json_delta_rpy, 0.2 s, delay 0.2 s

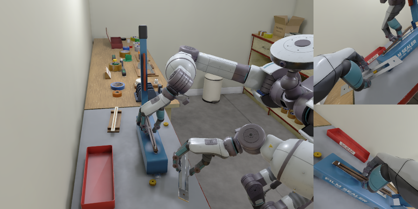R 794 -23 106, 3 -9 -100, 100 1 3, 13, tips 21 41 153, 33 75 155, 9 75 154. L 714 243 106, 41 -12 -91, -87 25 -42, 31, tips 21 -31 153, 34 -82 154, 9 -82 154. Base. Camera 967 921 708, -18 -88 -45, -98 19 3

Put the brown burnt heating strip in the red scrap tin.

{"right": {"position": {"x": -0.1, "y": 0.2, "z": 8.4}, "rotation": {"roll": 0.5, "pitch": 0.1, "yaw": 0.0}, "grip": 0.00}, "left": {"grip": 0.13}}
